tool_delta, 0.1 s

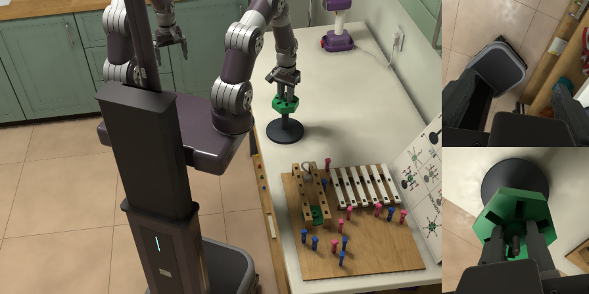R 156 1191 1536, 0 100 0, 81 0 -59, 27. L -269 1090 1694, 0 100 0, 96 0 28, 94. Base. Camera 1363, -5 68 73, 100 7 0

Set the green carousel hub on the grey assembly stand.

R500500500500500500513 L500500500500500500500 B500500500
